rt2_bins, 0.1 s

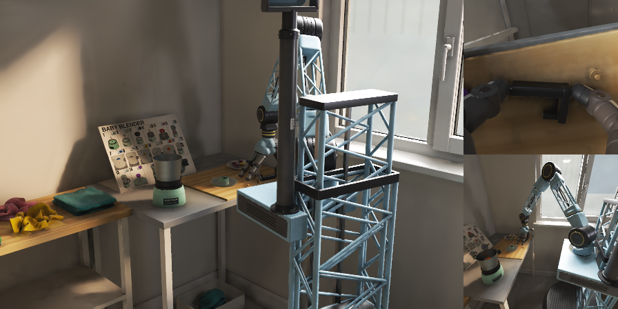R 619 -204 34, 0 0 -100, -1 100 0, 72, tips 0 -49 176, 30 125 156, 0 46 178, -30 124 157. Base. Camera -1301 1128 776, 83 -49 -27, -51 -86 0

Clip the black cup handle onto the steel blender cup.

0 128 128 128 128 128 128 162 128 128 128 128 126 129 128 128 128 128 126 129 128 128 128
